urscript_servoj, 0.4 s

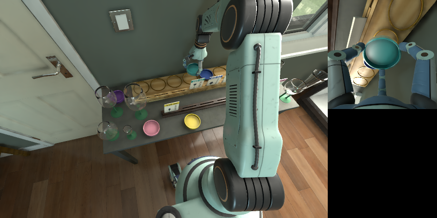R joints 12 42 77 2 55 -13, 568 -126 127, -2 0 -100, 100 0 -2, 85, tips 0 -52 146, 44 24 146, -44 24 147. Torso joints 286. Base. Head -14 62. Camera 35 195 717, 45 -11 -88, -24 -97 0
servoj([0.2122, 0.7250, 1.3510, 0.0284, 0.9598, -0.2281])
rq_move(102)
set_thumb([0.000, -0.052, 0.146])
set_index([0.044, 0.024, 0.146])
set_middle([-0.044, 0.024, 0.147])
set_torso([0.286])
set_base([0.000, 0.000, 0.0000])
set_head([-0.2401, 1.0858])

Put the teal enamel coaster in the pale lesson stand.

servoj([0.2003, 0.8500, 1.3118, 0.0325, 0.8646, -0.2208])
rq_move(129)
set_thumb([0.000, -0.037, 0.145])
set_index([0.023, 0.013, 0.143])
set_middle([-0.023, 0.014, 0.143])
set_base([0.000, 0.000, 0.0003])
set_head([-0.2381, 1.0857])
